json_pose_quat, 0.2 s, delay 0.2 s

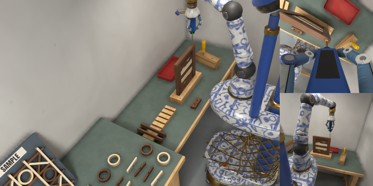R 457 -166 445, 1 -1 -100, -2 -100 1, 40, tips 0 -28 146, 27 16 146, -21 12 145. Base. Camera -239 1207 1395, 49 -53 -69, -82 -55 -15
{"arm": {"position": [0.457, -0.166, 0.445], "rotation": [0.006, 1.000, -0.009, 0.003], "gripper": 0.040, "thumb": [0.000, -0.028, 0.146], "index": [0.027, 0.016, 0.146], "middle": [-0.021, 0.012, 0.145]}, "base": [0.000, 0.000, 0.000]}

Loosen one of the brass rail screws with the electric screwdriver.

{"arm": {"position": [0.457, -0.166, 0.440], "rotation": [0.005, 1.000, -0.009, 0.001], "gripper": 0.025, "thumb": [0.000, -0.002, 0.134], "index": [-0.004, -0.007, 0.127], "middle": [0.008, -0.004, 0.127]}}
